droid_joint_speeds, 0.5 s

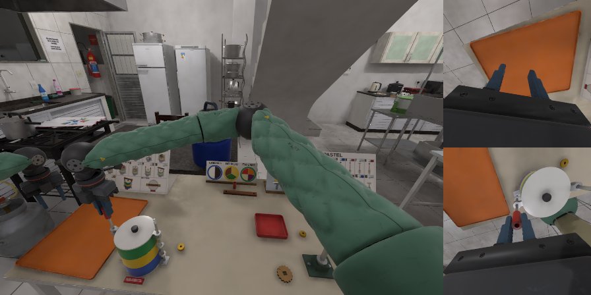R joints 99 2 -99 96 -82 80 116, 632 277 260, 0 0 -100, -39 -92 0, 18. L joints 95 64 -105 87 92 -80 -115, 819 557 181, -1 0 -100, 66 -75 0, 48. Torso joints 701. Base. Camera 154 -12 710, 87 -20 -46, -22 -98 1

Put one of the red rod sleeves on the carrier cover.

[-0.02, 0.00, -0.01, 0.00, -0.02, -0.01, 0.00, 1.00, 0.00, 0.00, 0.00, 0.00, 0.00, 0.00, 0.00, 0.57, 0.000, 0.000, 0.000, 0.000]
